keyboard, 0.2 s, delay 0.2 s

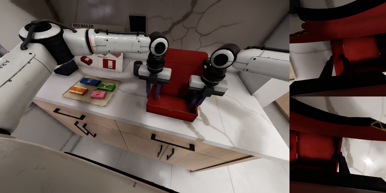R 243 395 290, 0 100 0, 96 0 -27, 9. L 42 379 344, 0 100 0, 97 0 -26, 33. Base. Head 16 48. Camera 1347, 0 74 67, 100 0 0

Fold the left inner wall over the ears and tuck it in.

R> x9 L> a1 f4 i1 j5 z3
